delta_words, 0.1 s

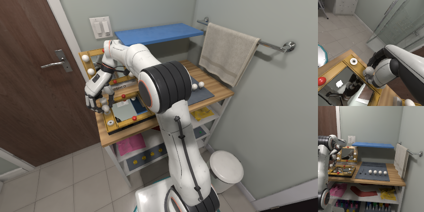R -285 493 484, 1 100 -1, -76 0 -65, 31, tips 22 41 176, 33 92 177, 9 93 177, -14 57 90, -30 56 81. Base. Head -20 45. Camera 584, 0 71 71, 100 0 0

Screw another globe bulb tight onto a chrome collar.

R left 1 up 1 near 1 cw 22 close 15t502518495i499492499m500491498r500500496l501501496 B500500500 E500500
